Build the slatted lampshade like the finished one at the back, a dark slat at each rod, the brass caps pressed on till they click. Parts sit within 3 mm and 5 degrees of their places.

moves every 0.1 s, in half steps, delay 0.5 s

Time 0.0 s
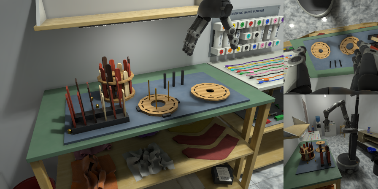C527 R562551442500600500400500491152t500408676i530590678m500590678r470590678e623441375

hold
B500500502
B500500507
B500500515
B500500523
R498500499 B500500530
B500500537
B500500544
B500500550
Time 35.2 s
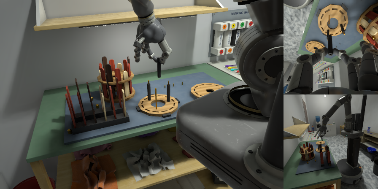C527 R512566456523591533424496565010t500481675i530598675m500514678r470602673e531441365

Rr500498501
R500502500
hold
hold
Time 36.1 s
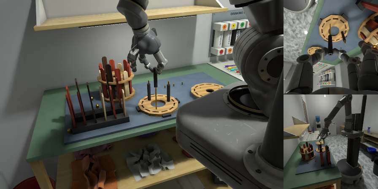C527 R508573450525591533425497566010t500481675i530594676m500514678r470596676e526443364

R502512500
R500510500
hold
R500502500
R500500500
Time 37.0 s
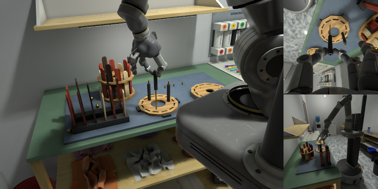C527 R508577451525591533425497566010t500481675i530594676m500514678r470596676e523444365

R500556500502500500500
R500580498502500502500
R502586498
R502580500
R502558500
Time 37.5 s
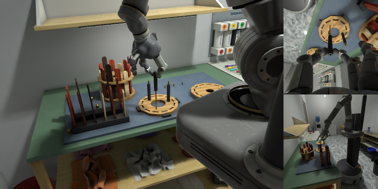C527 R508579451524591533425497566010t500481675i530594676m500514678r470596676e522445365

R500532498
R500512498
R500504500
hold
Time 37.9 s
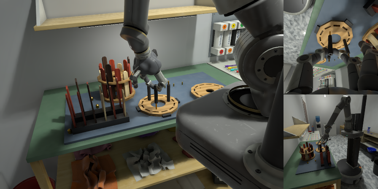C527 R508596451524591533425496566010t500481675i530594676m500514678r470596676e511452371

hold
R500500500t500509497m500486495
Rt500503499m500495498
R500498500t500499500m500501500
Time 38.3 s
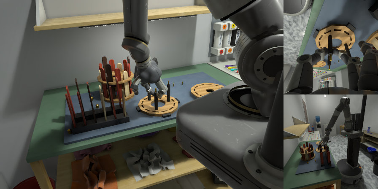C527 R508602450524591533425496566010t500481675i530594676m500514678r470596676e505457374

R500496500t500498500m500502500
R502486500t500497500m500503500
R502470500t500496500m500503500
R500450500t500489500i500513494m500512500r500513493
R502434502t500481500i500520489m500520500r500520488
R519438510496502504500t500475500i500517490m500526500r500520487
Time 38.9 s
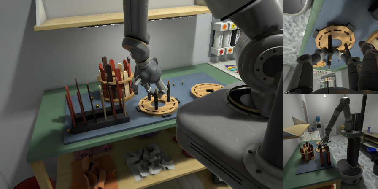C527 R508602450524591533425495566012t500480676i530594676m500516678r470596676e505457374

R540452521489502505500t500472500i500515489m500527500r500515490
R564468536487502507500t500471500i500511492m500528500r500511491
R583482544487502507500t500470500m500528500
R591496545489502505500t500470500i500505497m500528500r500505496
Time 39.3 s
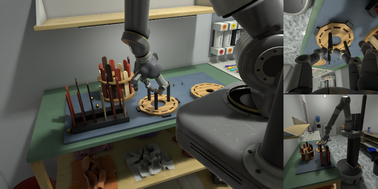C527 R508595451524591533425495566022t500475676i530597675m500520678r470598675e510453371

R593506547491502505500t500469499i500504497m500527499
R593514547493500505500t500482500m500520499
R591518545495500505500t500491500m500512499
R591522545496500504500t500495500
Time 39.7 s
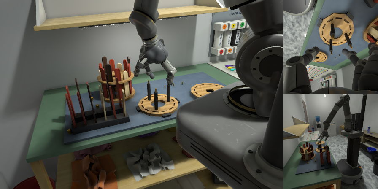C527 R517584455521594528426497567082t500446676i530618662m500552679r470620661e524446374

R589526545494500503500t500496499i500502498
R588530543493500505500
R588534543493500507500e545528564
R588538541491500509500i500503497
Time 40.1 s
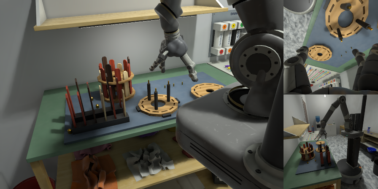C527 R537585465517596520426499567151t500412677i530624658m500586678r470625657e534446385

R582544540489500511500
R574552537488500513500
R563554532486500512500
R540548519489500511500
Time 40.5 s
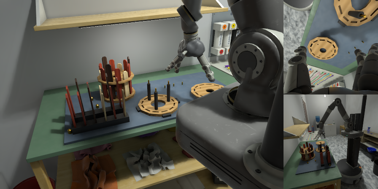C527 R557591475514598515426500567152t500408676i530623659m500591678r470625657e543450398

R517538508493502507500
R504524500
R500512500
R500506500
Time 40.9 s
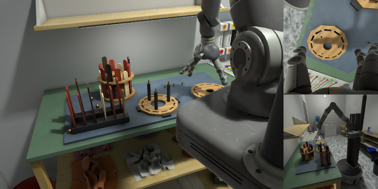C527 R575601484506600506426500567152t500407676i530623659m500591678r470625657e556460414

R500504500
hold
hold
hold
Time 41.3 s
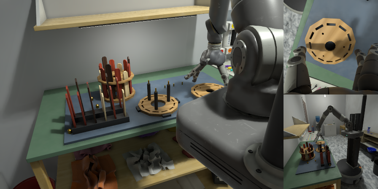C527 R581610487500600500427500568152t500407676i530622659m500591678r470625657e563468422

Rt500498499m500501499
Rt500491495i500502498m500509496r500498501
Rt500482488i500503497m500519489r500497501
Rt500477483i500501498m500524485r500496502
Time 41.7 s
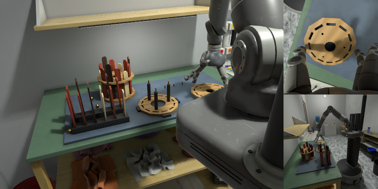C527 R581611487500600500427500568152t500407676i530622659m500591678r470625657e563469423

Rt500479483i500502497m500518487r500497501
Rt500487489i500502497m500512491
Ri500503496
Ri500503497
Rt500499499i500503496m500501499
Ri500503497
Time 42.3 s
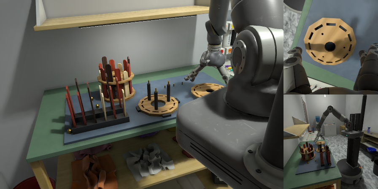C527 R581611487500600500427500568152t500393667i530621660m500607669r470621659e563468423

Ri500504496
hold
Ri500505495
Ri500505495
Ri500505495
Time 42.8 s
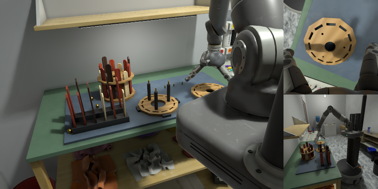C527 R581611487500600500427500568152t500381656i530617664m500619660r470619660e563468423

Ri500505495
Ri500505495
Ri500505495
Ri500505495
Rt500505504i500499498m500494503r500494503
R500506500i500497498
R500512500t500504504i500499498
R500522500i500501498
R500532498i500500499
R500536498
R500532500
R500524498
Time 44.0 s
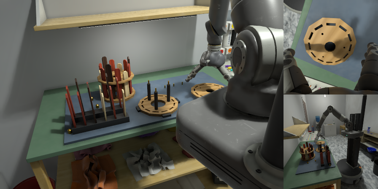C527 R581612487500600500427500568152t500383658i530613665m500614662r470614662e563469423

R500514500
hold
hold
Rt500502501i500499501m500499501r500499500
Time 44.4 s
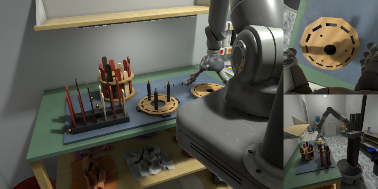C527 R581618487500600500427500568152t500385660i530613663m500613663r470613663e564472426

Rt500510508i500490507m500490507r500491507
Rt500512509i500488509m500488509r500488509
Rt500511509i500489508m500489508r500489509
Rt500502501i500500499m500499500r500499500
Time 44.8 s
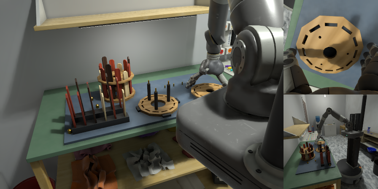C527 R581621487500600500427500568152t500385660i530612663m500613663r470613663e564475428

Rt500506502i500499499m500498500r500500498
Rt500511505i500497501m500495502r500497500
R500492500t500511506i500495503m500494503r500496502
R500476498t500511506i500493504m500492504r500495503
R487454494r500494503
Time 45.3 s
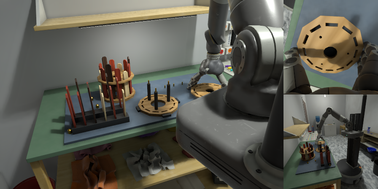C527 R581621487500600500427500568152t500392667i530603670m500604670r470603671e564474427

R467430490500498502500i500493504m500491505
R448420484r500494503
R430422480
R420430476
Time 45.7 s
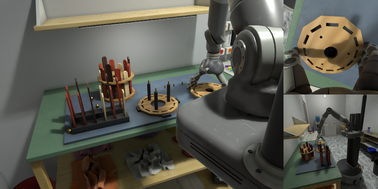C527 R581620486500600500427500568152t500394667i530604669m500605669r470604669e564474427

R413436474
R411442471498500502500
R407448471
R405456471
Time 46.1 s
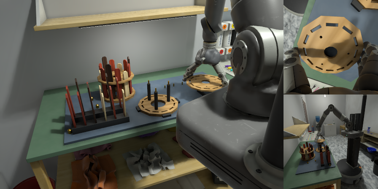C527 R572605484499600501426499567152t500394667i530603670m500604669r470603670e560465419

R401462470
R399472470
R399482470
R401498468500500498500
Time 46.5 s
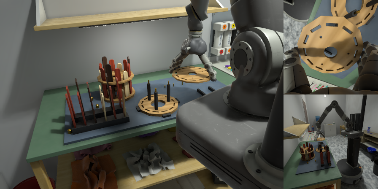C527 R552591478499600500426499568152t500394667i530603670m500604669r470602670e551455407

R405516469e453508490
R428530477
R463538490
R488534497
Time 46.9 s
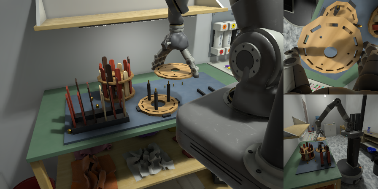C527 R530584471499600500426499568152t500394667i530603670m500604669r470602670e544450398

R498522498
R500508500
R500502500
R500502500
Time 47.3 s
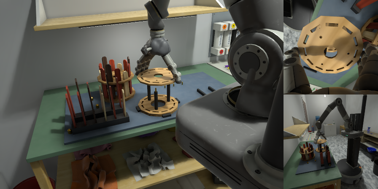C527 R512588465501600500426500568152t500394667i530603670m500604669r470602670e535451396

R500502500
Ri500495502r500494503
R502500500
hold
